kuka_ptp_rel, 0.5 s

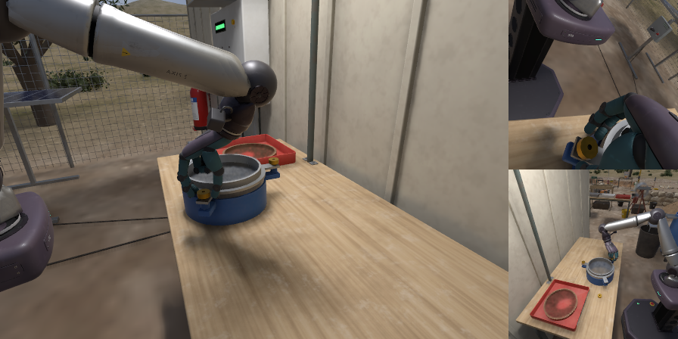R joints 53 42 38 78 -3 99 -143, 440 -178 902, 0 0 -100, -61 79 0, 34, tips 15 22 125, 24 71 126, 6 72 125, -10 40 66, -21 39 59. Torso joints 557. Base. Camera 243 -674 1162, 50 77 -39, 83 -56 -4

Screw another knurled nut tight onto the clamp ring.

GRIP(17.3)
SET_thumb({thumb_x 0.2, thumb_y 4.8, thumb_z -0.9})
SET_index({index_x 0.1, index_y -12.2, index_z 0.0})
SET_middle({middle_x 0.2, middle_y -10.0, middle_z 0.8})
